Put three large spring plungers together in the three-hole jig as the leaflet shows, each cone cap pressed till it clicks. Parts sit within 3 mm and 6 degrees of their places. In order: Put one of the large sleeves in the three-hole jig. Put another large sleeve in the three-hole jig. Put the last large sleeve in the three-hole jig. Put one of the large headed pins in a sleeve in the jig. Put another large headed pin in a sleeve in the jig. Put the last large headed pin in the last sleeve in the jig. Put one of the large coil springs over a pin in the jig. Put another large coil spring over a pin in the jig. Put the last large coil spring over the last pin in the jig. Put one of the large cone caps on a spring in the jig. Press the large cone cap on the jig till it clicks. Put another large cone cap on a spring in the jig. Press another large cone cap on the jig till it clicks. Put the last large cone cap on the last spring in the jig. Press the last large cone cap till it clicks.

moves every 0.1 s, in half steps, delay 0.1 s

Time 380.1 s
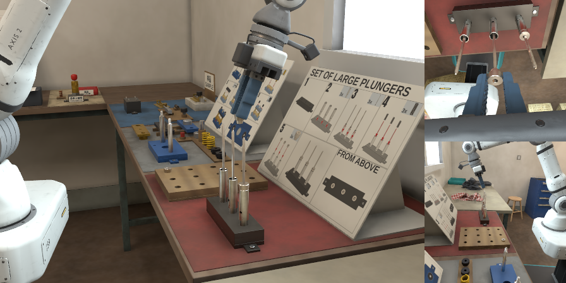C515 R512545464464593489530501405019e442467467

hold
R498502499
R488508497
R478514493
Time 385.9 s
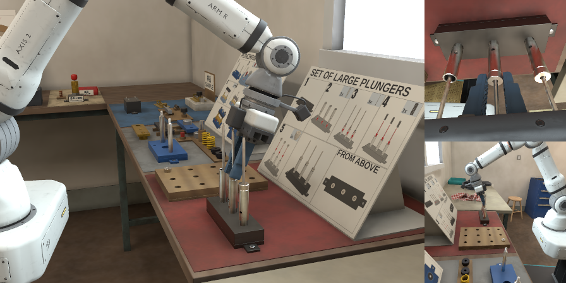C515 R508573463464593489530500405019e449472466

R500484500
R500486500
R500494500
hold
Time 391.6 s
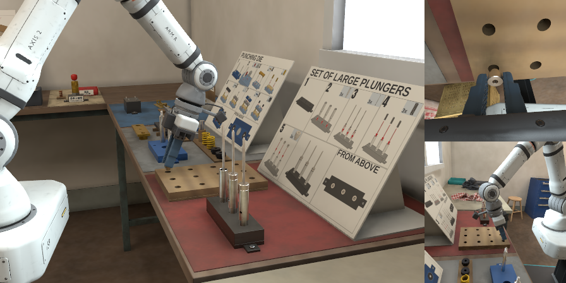C515 R471587529464593489530500405019e436469496

R549424434
R552426426
R553430424
R553430424
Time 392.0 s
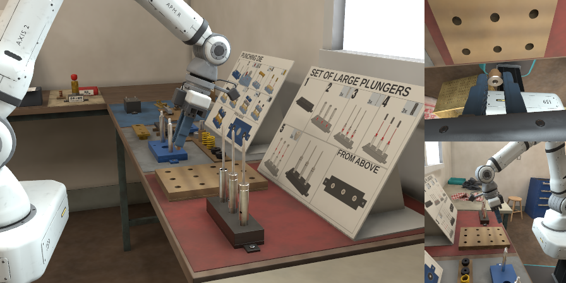C515 R479571517464593489530501405019e432465487

R553432424
R554432425498500499500
R555434424
R558438420
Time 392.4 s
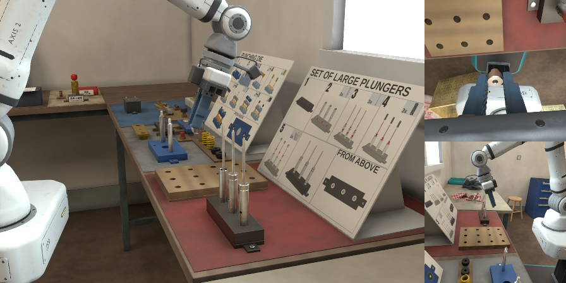C515 R490557502464593489530501405019e432463479

R558450416
R560462417
R550478428
R539488446
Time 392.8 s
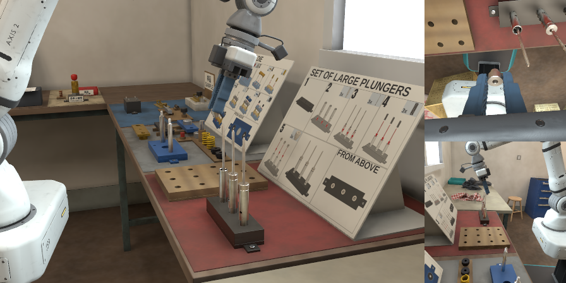C515 R502546485464593489530501405019e436464474

R521496471
hold
R500500500
hold
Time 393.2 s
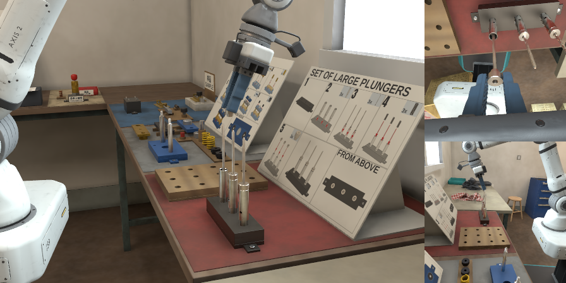C515 R507545478464593489530500405019e439466472

R498502499
R488508497
R478514493
R482518495
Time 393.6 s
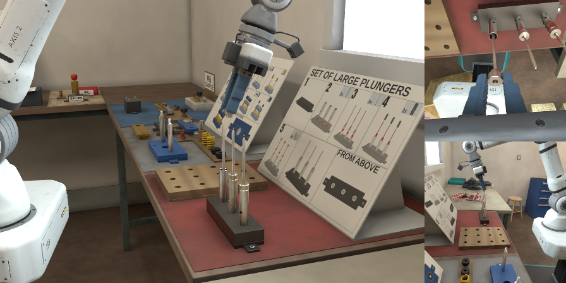C515 R507546477464593489530500405019e439465471

R492524497
R500540500
R500556500
R498572499
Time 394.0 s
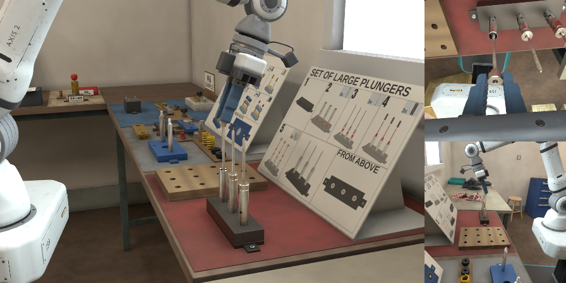C515 R504551477464593489530500405019e438465471

R500580500
R500572500
R500556500
R498540499
